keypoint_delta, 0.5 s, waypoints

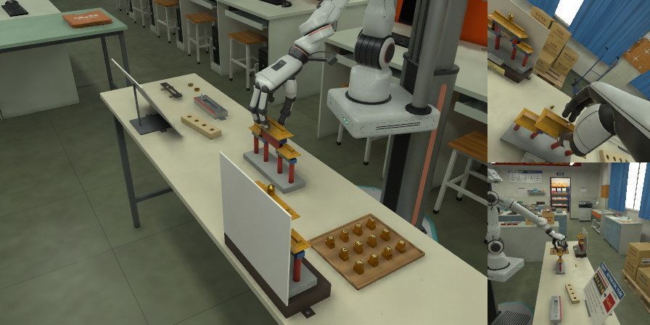R 76 597 1226, -7 100 -4, -90 -8 -43, 34, tips 22 37 177, 33 92 178, 9 92 178, -14 59 87, -31 57 79. Base. Camera 781, -1 52 86, 100 2 0

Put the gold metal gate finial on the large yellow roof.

R500475500496500498504500502t500503500i500500500m500500500r500497507l501498506 B500500500
